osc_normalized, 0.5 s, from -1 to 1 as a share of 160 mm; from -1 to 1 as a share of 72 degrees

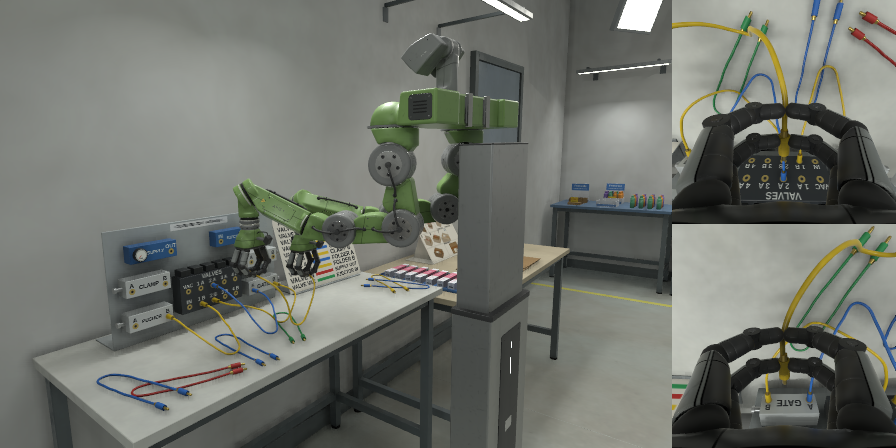R 486 144 150, 0 0 -100, -2 100 0, 0, tips 19 -7 131, 18 7 131, -18 11 129, -18 -12 130. L 485 368 201, 0 0 -100, -1 100 0, 0, tips 19 8 131, 18 -7 132, -18 -10 129, -18 12 129. Base. Camera -608 1216 578, 65 -74 -16, -75 -66 -2

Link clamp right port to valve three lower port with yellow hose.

[0.001, 0.001, 0.001, 0.000, 0.000, 0.000, 1.00, 0.000, 0.000, 0.000, 0.000, 0.000, 0.000, 0.000, 0.000, 0.000, 0.000, 0.000, 0.000, 0.000, 0.000, 0.000, 0.000, 0.000, 0.000, 0.99, 0.000, 0.000, 0.000, 0.000, 0.000, 0.000, 0.000, 0.000, 0.000, 0.000, 0.000, 0.000, 0.293, 0.694, 0.002]
